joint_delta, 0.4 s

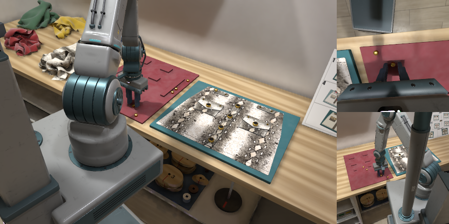R joints -34 40 4 129 -9 12 34, 360 230 32, -1 1 -100, -19 98 1, 27. Torso joints 522. Base. Camera -211 -485 712, 58 53 -62, 70 -72 4

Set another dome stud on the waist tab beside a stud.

R497512497498499489501500 B500500500
